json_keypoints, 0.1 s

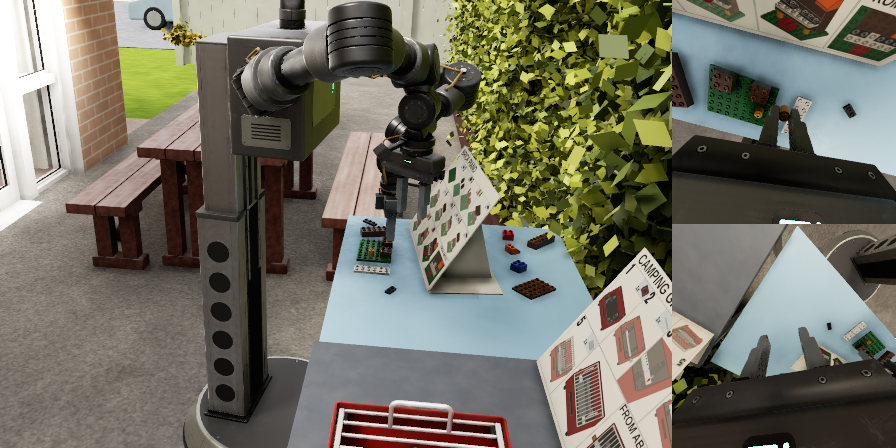R 396 -298 317, 0 0 -100, -86 50 0, 41. L 308 60 93, 0 0 -100, 24 -97 0, 15. Base. Camera 517 -1504 804, -21 89 -40, 97 24 3
{"right": {"points": [395.7, -298.7, 437.2, 422.1, -313.7, 317.2, 369.9, -283.1, 317.2]}, "left": {"points": [307.4, 59.5, 213.2, 311.7, 42.8, 93.1, 303.4, 76.4, 93.2]}, "base": [0.0, 0.0, 0.000]}

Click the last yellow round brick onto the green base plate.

{"right": {"points": [395.4, -298.0, 437.3, 421.9, -313.1, 317.4, 369.6, -282.5, 317.3]}, "left": {"points": [307.3, 60.0, 213.1, 309.9, 50.2, 93.1, 305.0, 70.1, 93.1]}, "base": [-5.1, -0.3, 0.115]}
